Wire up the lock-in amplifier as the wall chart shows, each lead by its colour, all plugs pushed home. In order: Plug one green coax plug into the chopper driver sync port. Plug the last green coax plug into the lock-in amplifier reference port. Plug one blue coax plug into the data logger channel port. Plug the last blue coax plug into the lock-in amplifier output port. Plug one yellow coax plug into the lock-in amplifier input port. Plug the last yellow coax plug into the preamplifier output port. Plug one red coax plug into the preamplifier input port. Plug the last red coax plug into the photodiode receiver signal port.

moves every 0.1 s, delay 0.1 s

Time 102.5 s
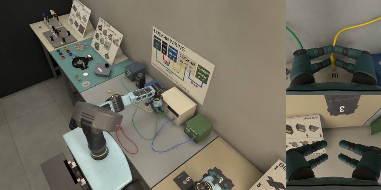C546 R596753348572557540451500587024t519480609i519520609m481519609r481480609e547700253 L527795495502600501453500588000t519506608i519494608m481488608r481510608e463731452

L508499505
L508499505
hold
hold
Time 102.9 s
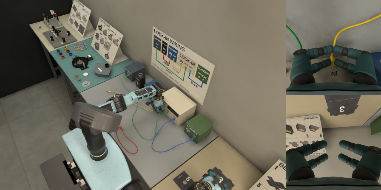C546 R596753348572557540451500587024t519480609i519520609m481519609r481480609e547700254 L528795496502600501453500588000t519506608i519494608m481488608r481510607e467728451

hold
L504500502
hold
hold
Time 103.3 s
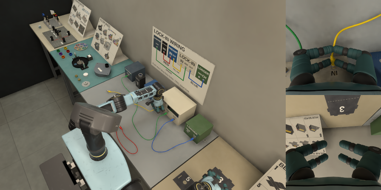C546 R596752348572557540451500587024t519480609i519520609m481519609r481480609e547700254 L528795496502600502453499588000t519505608i519494608m481488608r481510607e467728451

L502500501
L500500500
L498500500
L497499499
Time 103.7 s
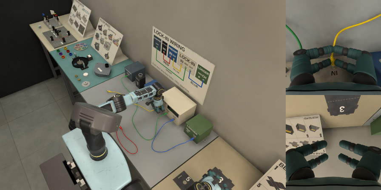C546 R596753348572557540451500587024t519480609i519520609m481519609r481480609e547700253 L528795496502600502453499588000t519505608i519494608m481488608r481510607e465729451

L497499499
hold
hold
hold
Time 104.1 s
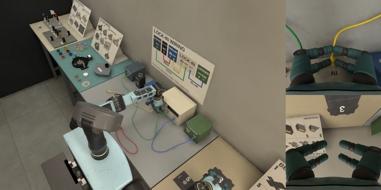C546 R597753349572557540451500587024t519480609i519520609m481519609r481480609e547700253 L528794496502600501453500588000t519505608i519494608m481488608r481510607e464730452

hold
hold
hold
hold
L497500499
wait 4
Lt500491492i500513488m500514488r500487489
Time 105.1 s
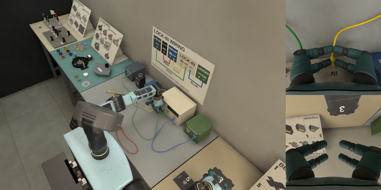C546 R597753349571557540451500587024t519480609i519520609m481519609r481480609e547700253 L528795496502600501453500588000t519506608i519494608m481488608r481510607e463730452

Lt500500497i500503495m500506494r500496496
Lt500510500i500491500m500496499r500506500
Lt500512501i500487502m500492501r500509502
Lt500514502i500485502m500492501r500510502
L498499500t500507501i500491502r500507502
Li500497500r500503500
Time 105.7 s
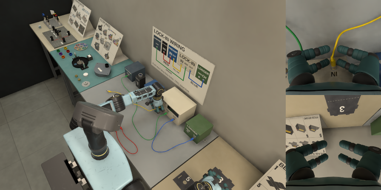C546 R597753348572557540451500587024t519480609i519520609m481519609r481480609e547700253 L527795496502600501453500588021t519519609i519482609m481481609r481519609e463730452

Lm500499500
hold
Lm500501500
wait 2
L498497499
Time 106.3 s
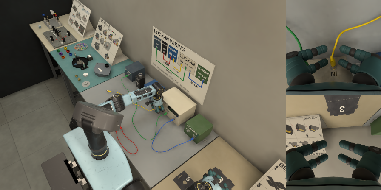C546 R597753349572557540451500587024t519480609i519520609m481519609r481480609e547700253 L527795496502600501453500588024t519520609i519480609m481480609r481520609e463730452

L497494498
L495485497
L493474496501500499500
L490468495504496495500
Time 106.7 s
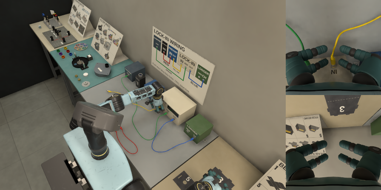C546 R597753349571557540451500587024t519480609i519520609m481519609r481480609e547700253 L527791495502600502453499588024t519520609i519480609m481481609r481520609e460731453

L487469495508491490500
L482475495513481483500
L478481495516471475500
L474485495518462466500
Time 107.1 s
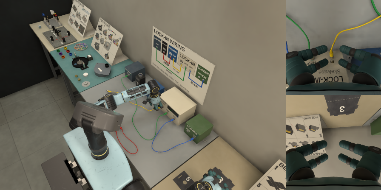C546 R597753349571557540451500587024t519480609i519520609m481519609r481480609e547700253 L523783494515598515439497579024t519520609i519480609m481481609r481520609e444736457

L473486495518458458500
L472485494516457453500
L473483494513459451500
L473483494508461452500
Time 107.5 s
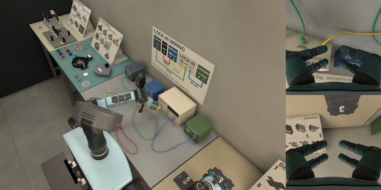C546 R597753349571557540451500587024t519480609i519520609m481519609r481480609e547700253 L515779494540579546413518545024t519520609i519480609m481481609r481520609e418743453

L472484495502463454500
L470487496494464459500
L468491497486465466500
L466495498477464474500
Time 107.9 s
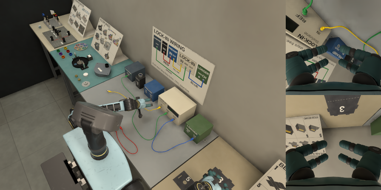C546 R597753349571557540451500587024t519480609i519520609m481519609r481480609e547700253 L507774493550560563418557510024t519520609i519480609m481481609r481520609e405748443

L465500498469463481500
L464505499461461488500e511515488
L464509499455459495500
L464511500451456500500
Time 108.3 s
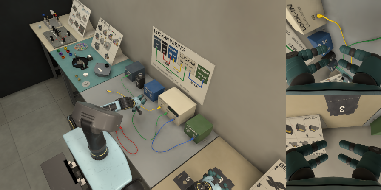C546 R597753348572557540451500587024t519480609i519520609m481519609r481480609e547700253 L496775493536574556435564458024t519520609i519480609m481481609r481520609e406753437

L465513499450454505500
L466513499452455508500
L469513498456457510500e541496518
L475511498463465511500e528488521
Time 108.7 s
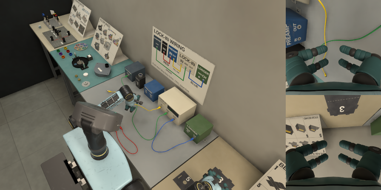C546 R597753349571557540451500587024t519480609i519520609m481519609r481480609e547700253 L484780492510598519470522407024t519520609i519480609m481481609r481520609e418755440

L482508498473475510500e516484522
L488505499482485508500e508485518
Le503490511
hold
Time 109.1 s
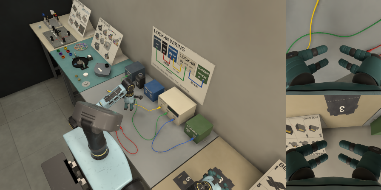C546 R597753349572557540451500587024t519480609i519520609m481519609r481480609e547700253 L480782491501600501486501401024t519520609i519480609m481481609r481520609e422751446

hold
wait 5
L500500500
hold
hold
